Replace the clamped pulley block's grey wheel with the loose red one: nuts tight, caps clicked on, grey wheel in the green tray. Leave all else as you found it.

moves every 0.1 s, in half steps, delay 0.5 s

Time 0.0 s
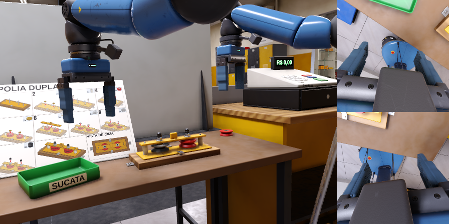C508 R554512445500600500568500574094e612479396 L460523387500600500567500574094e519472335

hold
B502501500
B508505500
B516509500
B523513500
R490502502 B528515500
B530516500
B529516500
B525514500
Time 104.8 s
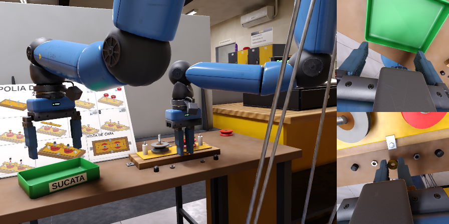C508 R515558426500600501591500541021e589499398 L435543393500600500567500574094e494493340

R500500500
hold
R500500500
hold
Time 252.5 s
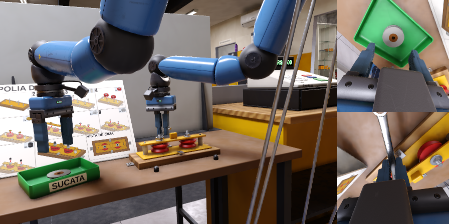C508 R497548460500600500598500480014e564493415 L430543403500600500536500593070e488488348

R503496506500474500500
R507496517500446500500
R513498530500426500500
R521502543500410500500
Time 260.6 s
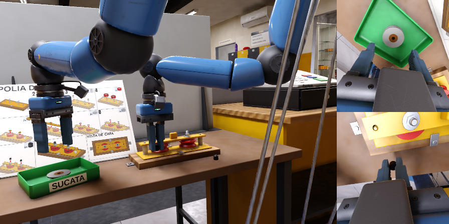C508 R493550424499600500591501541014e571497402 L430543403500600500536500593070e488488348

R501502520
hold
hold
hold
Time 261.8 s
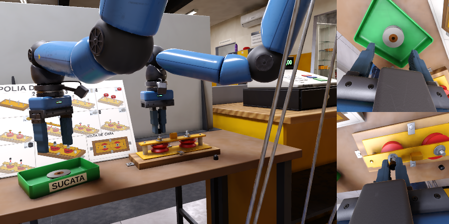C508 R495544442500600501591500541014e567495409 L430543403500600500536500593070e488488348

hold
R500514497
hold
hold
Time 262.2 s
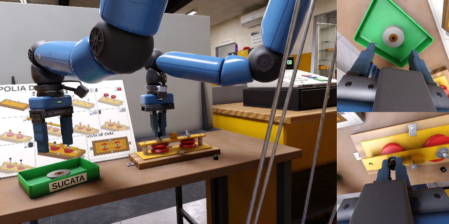C508 R495546442500600501591500541014e567495409 L430542403500600500536500593070e488487348

R500504497
R500496497
hold
R500494497
hold
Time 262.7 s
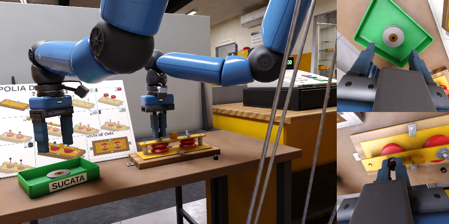C508 R495546442500600501591500541015e567495409 L430542403500600500536500593070e488487348

hold
R499494499500500500515
hold
hold
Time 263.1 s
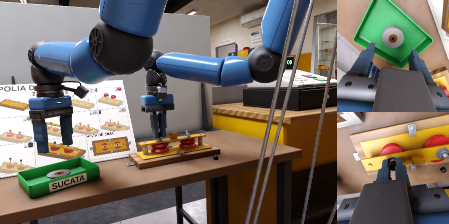C508 R495546442500600501591500541014e567495409 L430543403500600499536500593070e488488348

hold
hold
hold
hold
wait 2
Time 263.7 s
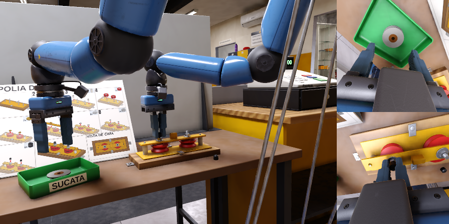C508 R495546442500600501591500541014e567495409 L430543403500600500536500593070e488488348

hold
R503500500
hold
R501500501
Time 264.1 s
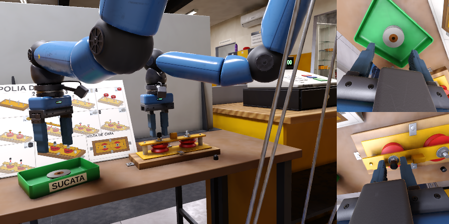C508 R494546442500600501591500541029e567495409 L430543403500600500536500593070e488488348

hold
R500500500
hold
R500492500
R500484500
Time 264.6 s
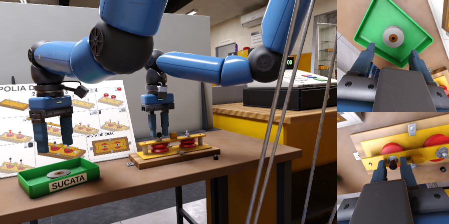C508 R495546442500600501591500541029e567495409 L430543403500600500536500593070e488488348

R500476500
R504474498
R522478496
R544486493
R565502491
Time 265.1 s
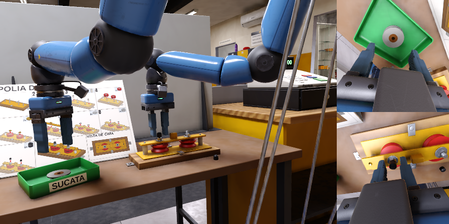C508 R495545442500600501591500541029e567495409 L430543403500600500536500593070e488488348

R581518487
R587526487
R584530487
R583534489
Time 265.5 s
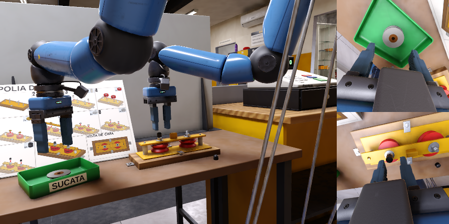C508 R498540441500600501591500541029e569495408 L430543403500600500536500593070e488488348

R580534489
R572532489
R563530490
R549524493
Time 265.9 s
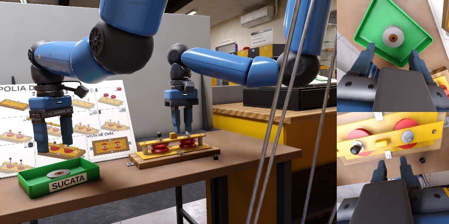C508 R516544439500600501591500541029e583499402 L430542403500600500536500593070e488488348

R534518495
R517510496
hold
R500500500
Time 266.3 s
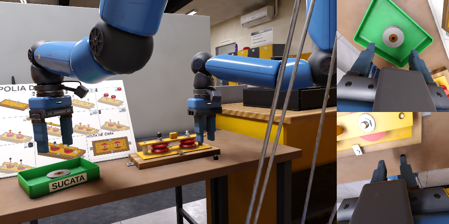C508 R532551436500600501591500541029e598499394 L430543403500600500536500593070e488488348

hold
R500502500
R500514500
R500528500
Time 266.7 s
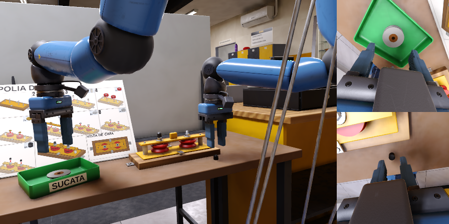C508 R539555436500600501591500541029e604498389 L430543403500600500536500593070e488488348

R499536499
R499538499
R499528499
R499516499
hold
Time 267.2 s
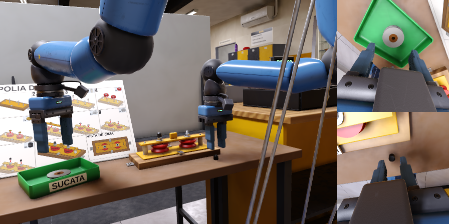C508 R539557436500600501591500541029e604498389 L430543403500600500536500593070e488488348

R500502500
R500500500500500500471
hold
hold
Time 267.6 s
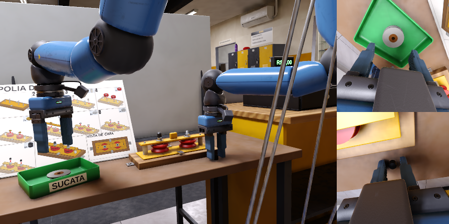C508 R538564435500600501591500541029e604499389 L430543403500600500536500593070e488488348

hold
hold
hold
hold
hold
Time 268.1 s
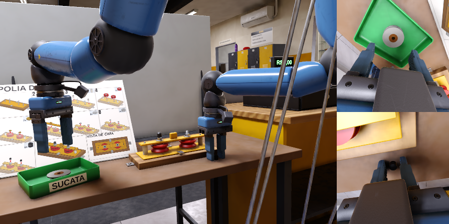C508 R538565435500600501591500541029e604499390 L430543403500600500536500593070e488488348

R500492500
R500482500
R497468503
R490454508
R477442520
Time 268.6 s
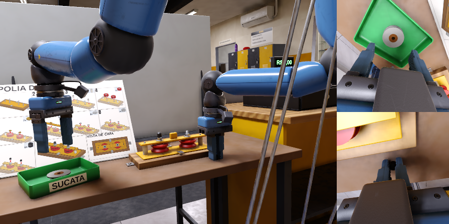C508 R538565435500600501591500541014e604499390 L430543403500600500536500593070e488488348

R465434530
R452436538
R446442543
R446454545
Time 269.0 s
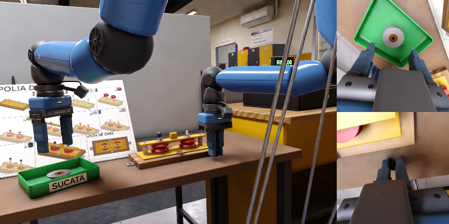C508 R538561436500600501591500541014e604499390 L430543403500600500536500593070e488488348

R448470542
R459486533
R471498523
R485502511
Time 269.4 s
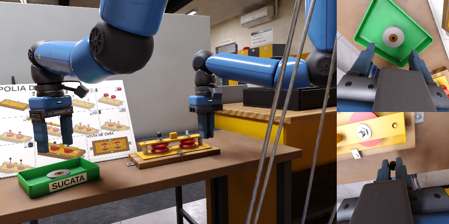C508 R530547442500600501591500541014e595499395 L430542403500600500536500593070e488488348

hold
hold
hold
hold
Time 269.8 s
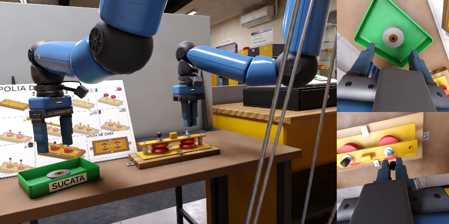C508 R519540451500600501591500541014e583499404 L430543403500600500536500593070e488488348

R501512501
R501524501
R500524500
R500520500
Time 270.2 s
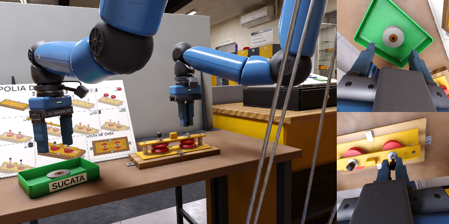C508 R517540452500600501591500541014e581498406 L430543403500600500536500593070e488488348

R500516500
R501512499
R501512499
R501514499
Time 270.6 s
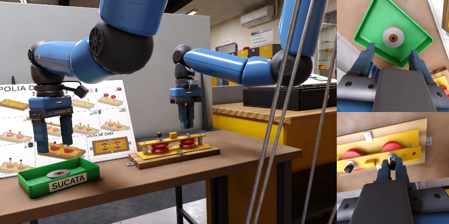C508 R518543452500600501591500541014e581498405 L430543403500600500536500593070e488488348

R501516499
hold
hold
hold
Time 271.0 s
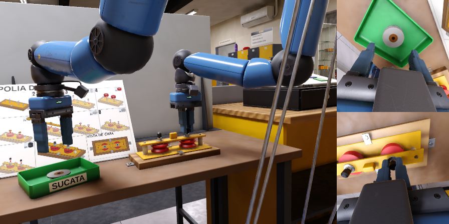C508 R517546452500600501591500541014e582498405 L430542403500600500536500593070e488487348

R501504499
R501496499
hold
hold
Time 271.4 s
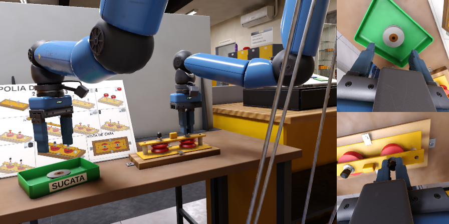C508 R517547452500600501591500541015e582498405 L430542403500600500536500593070e488487348

hold
R500494500500500500515
hold
hold
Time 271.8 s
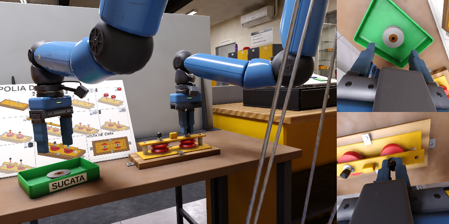C508 R517547452500600501591500541014e582499405 L430543403500600500536500593070e488488348

hold
R501500499
hold
hold
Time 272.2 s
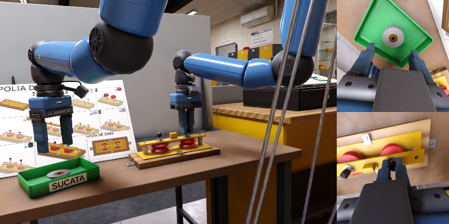C508 R517547452500600501591500541014e582498405 L430543403500600500536500593070e488488348

hold
R500492500
R500482500
R500476500
R506472497500500500540
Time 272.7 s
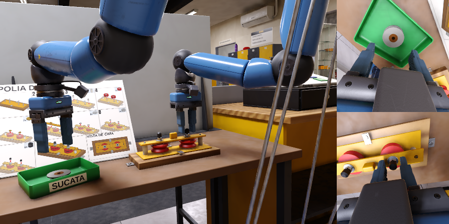C508 R517546452500600501591500541029e582498405 L430542403500600500536500593070e488488348

R528474490500500500540
R553480480499500499540
R575488471500500500540
R589492467500500500534
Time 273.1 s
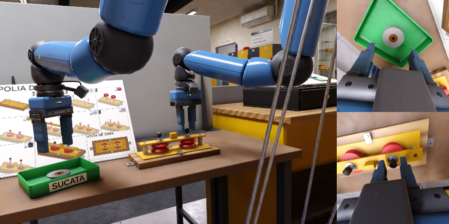C508 R517544452500600501591500541029e581498405 L430543403500600500536500593070e488488348

R587498466
R576502469
R557506479
R540506485
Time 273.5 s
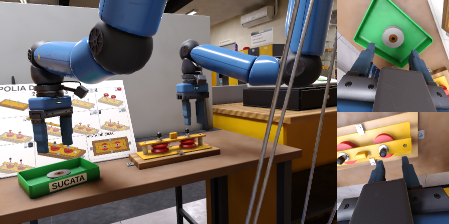C508 R525539449500600501591500541043e585499403 L430543403500600500536500593070e488488348

R521504492
hold
hold
hold
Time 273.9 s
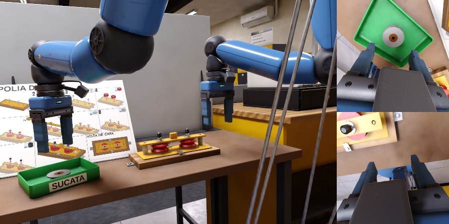C508 R544538442500600500591500541070e600499391 L430542403500600500536500593070e488488348

hold
hold
hold
hold
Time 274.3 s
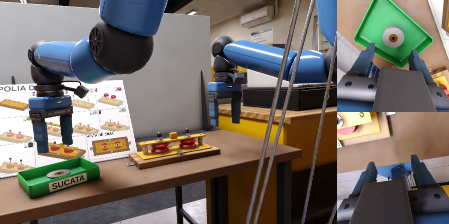C508 R547539441500600500591500541070e604498387 L430543403500600500536500593070e488488348

hold
hold
hold
hold
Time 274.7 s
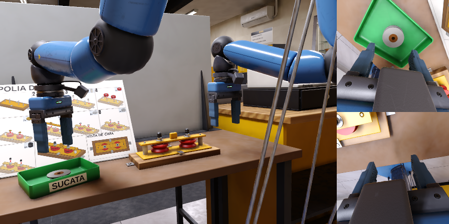C508 R547539441500600500591500541070e604498387 L430543403500600500536500593070e488488348

hold
hold
hold
hold
